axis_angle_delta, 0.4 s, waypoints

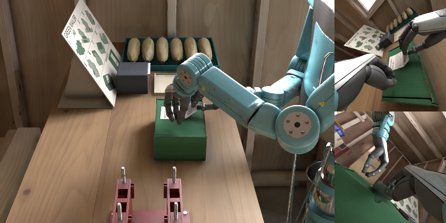R 471 -4 106, 85 -4 -53, 53 -3 85, 0, tips 15 44 122, 21 54 124, 5 55 124. L 529 77 110, 1 -3 -100, -47 88 -3, 5, tips 15 -37 124, 21 -57 126, 5 -58 126. Base. Camera 565 1239 772, -1 -88 -48, -100 1 0

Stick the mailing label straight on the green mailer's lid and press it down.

right position: -0.1 0.0 0.0; rotation: -0.03 0.06 1.00 0.6; gripper: 0.0; thumb: 0.1 1.0 -0.4; index: -0.1 -0.8 -0.3; middle: 0.0 -0.4 -0.2
left position: 0.0 -1.2 0.0; rotation: -0.20 -0.02 0.98 0.6; gripper: 0.6; thumb: 0.0 0.0 0.0; index: 0.0 0.0 0.0; middle: 0.0 0.0 0.0
base: 0.0 0.0 0.0
